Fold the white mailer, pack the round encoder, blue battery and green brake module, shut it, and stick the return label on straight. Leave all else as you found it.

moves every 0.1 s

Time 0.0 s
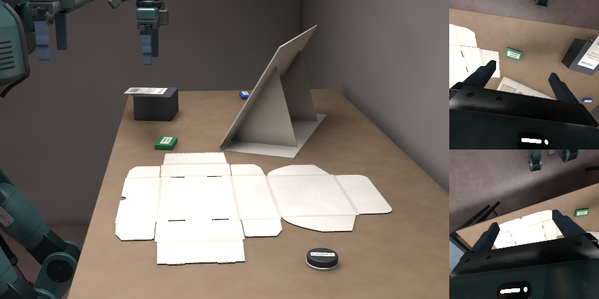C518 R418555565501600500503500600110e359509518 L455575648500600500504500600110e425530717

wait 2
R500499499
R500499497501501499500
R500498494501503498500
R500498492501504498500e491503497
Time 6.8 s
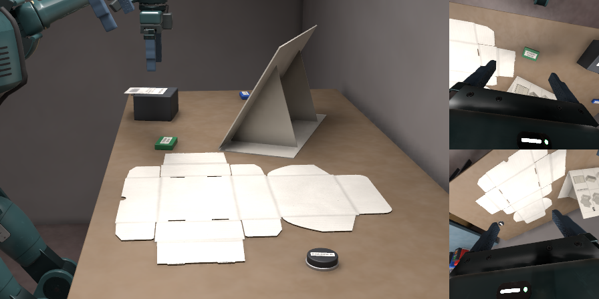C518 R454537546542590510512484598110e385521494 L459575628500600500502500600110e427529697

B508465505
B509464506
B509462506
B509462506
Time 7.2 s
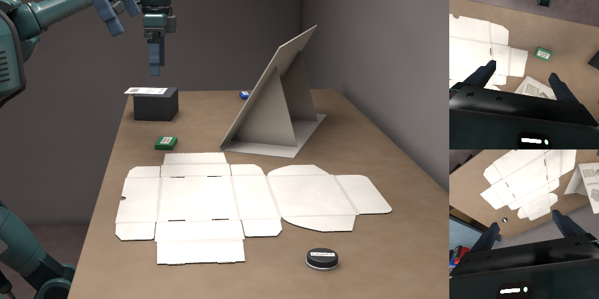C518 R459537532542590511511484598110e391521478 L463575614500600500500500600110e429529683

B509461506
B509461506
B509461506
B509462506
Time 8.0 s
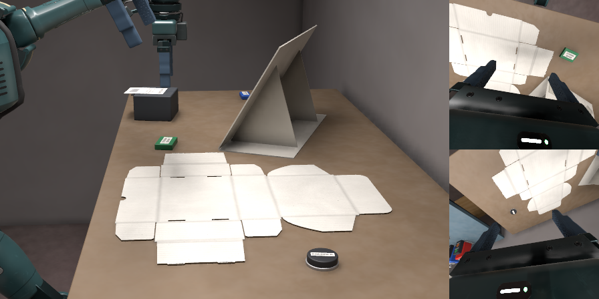C518 R470537503541590512507483598110e403521448 L470575585500600500497500600110e434529653

B507469505
B507472504
B506475504
B505478503
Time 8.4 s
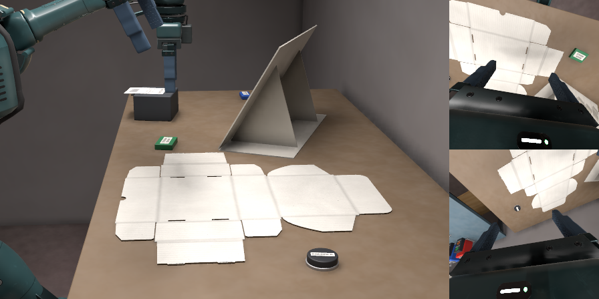C518 R473537494541590513506483598110e408521436 L473575576500600500496500600110e437529642

B505481503
B504484502
B503487502
B502491502
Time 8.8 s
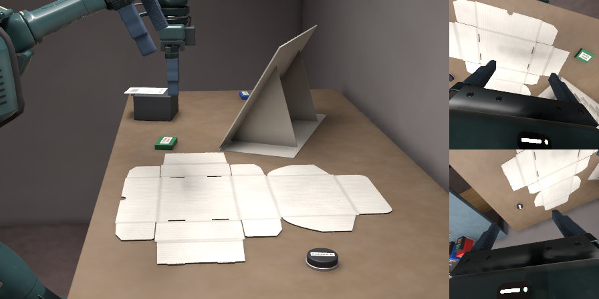C518 R476537488541590513505483598110e411521429 L475575570500600500495500600110e438529635

B501495501
hold
hold
hold
R500503500 L500503500
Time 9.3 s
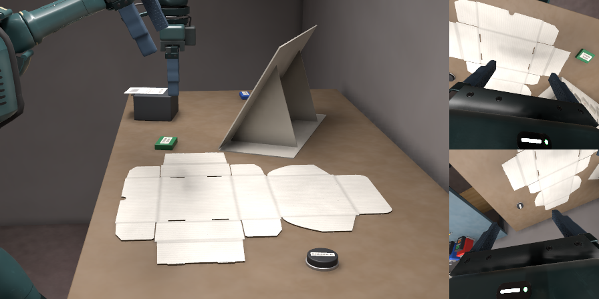C518 R476537487541590513505483598110e412521428 L475575569500600500495500600110e438529634

R500510500e500509500 L500509500e500509500
R500518500e500518500 L500518500e500518500
R500523500e500523500 L500524500e500523500
R500525500e500524499 L500526500e501524501
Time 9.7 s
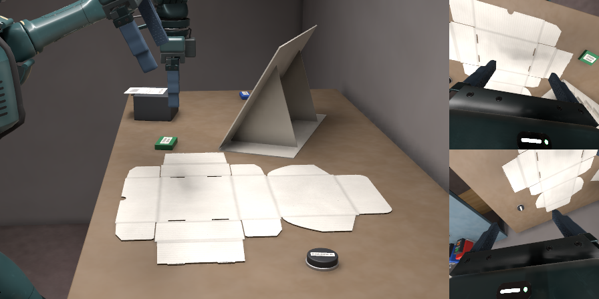C518 R476544487541590513505483598110e412528428 L475582569500600500495500600110e438536634

R500524500e500522499 L500524500e501522500
R500521500e500520500 L500520500e500520500
R500516500e500518501 L500515500e499518499
R500509500e500513502 L500508500e499513499
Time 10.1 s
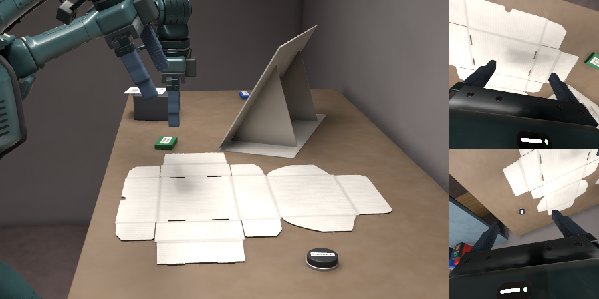C518 R476553487541590513505483598110e412537427 L475591569500600500495500600110e438545634

R500502500
R500499500 L500500500
hold
hold
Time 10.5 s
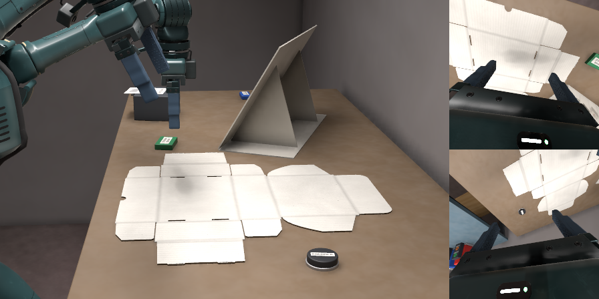C518 R476553487541590513505483598110e412538428 L475591569500600500495500600110e438546634

R512519509499499503485 L514508509499500500485
R525536518499497507500 L527515517
R531543523498497508500 L533519521
R530542522498497508500 L533518520499500500500
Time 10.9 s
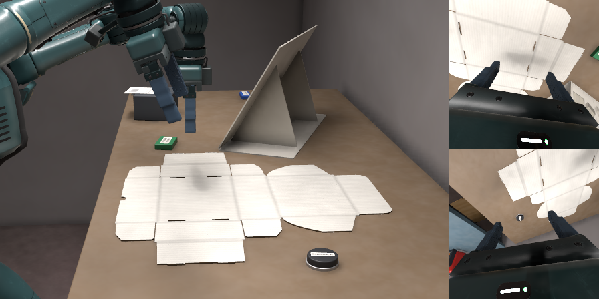C518 R485566493533594512503486599095e420539433 L485597575499600499495501600095e439551635

R528541521498497507500e529502523 L531517519498500499500
R529542522498497507500e529503525 L532518520
R530541522499497507500e531507528 L533518520499500499500
R530542522499497508500 L532518519498500500500
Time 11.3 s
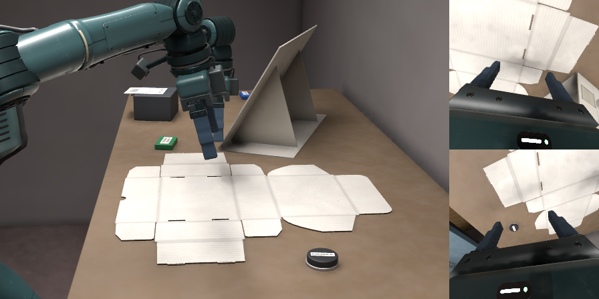C518 R497584503521597511500489599095e434541444 L499604583500600496495504600095e442556634

R529542521498497507500 L531519519
R529541522498497507500 L530521519499499499500
R529541521498497507500 L523527514499499499500
R527542520498497507500 L515530509499500499500
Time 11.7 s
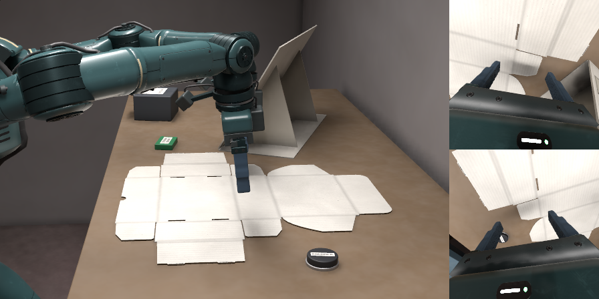C518 R510602512509599509497491600095e447549460 L511614591500600494494506600095e445563630

R521546516499497507500 L508520505
R515545512499497507500
R508529506 L500500499
hold
